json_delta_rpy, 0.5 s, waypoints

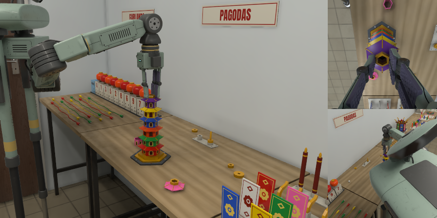R 662 -212 261, 1 0 -100, 87 50 1, 26. Base. Camera 629 -1314 507, 7 96 -27, 100 -7 1

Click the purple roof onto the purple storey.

{"arm": {"rotation": {"roll": 0.0, "pitch": 0.5, "yaw": -0.9}, "grip": 0.31}, "base": {"forward": 0.1, "left": -0.1, "turn_left": 0.0}}
